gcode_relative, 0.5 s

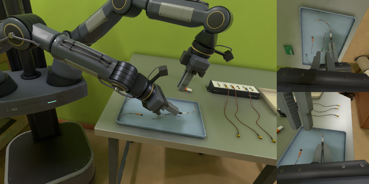R 554 418 52, 30 76 -58, 93 -37 0, 4. L 533 447 129, -14 -20 -97, 83 -56 0, 13. Camera 899 42 416, -72 46 -53, 50 86 8

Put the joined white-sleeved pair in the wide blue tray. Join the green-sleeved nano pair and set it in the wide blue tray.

T1 G91 G1 X7.7 Y0.2 Z-26.5 A-0.2 B0.0 C1.6 S0.0
T2 G91 G1 X-9.4 Y-12.8 Z0.9 A3.5 B-2.5 C-4.9 S12.9
